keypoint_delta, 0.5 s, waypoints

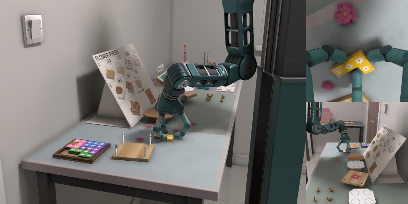R 58 443 1095, 0 100 0, 36 0 -93, 37, tips 0 -27 136, 23 14 137, -23 13 136. Base. Camera 449, 0 28 96, 100 -1 0

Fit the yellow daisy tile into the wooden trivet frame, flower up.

R500500500506499486495499514t500508500i493496500m506497500 B500500500
